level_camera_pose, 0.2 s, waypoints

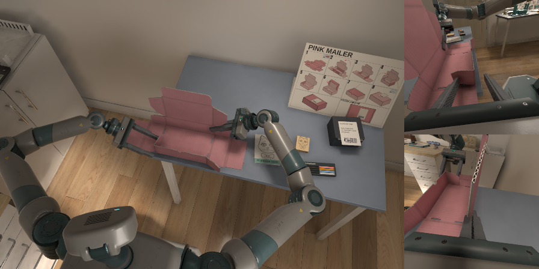R 17 1154 715, -81 55 20, 24 0 97, 2. L -239 1167 635, 84 50 -21, -24 0 -97, 75. Base. Camera 1207, -2 86 51, 100 3 0
R504789429419555520524500597002 L440792409584550479476500403075 B500500500

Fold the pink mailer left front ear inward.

R504791429419556519524500597000 L449792407584550479476500403055
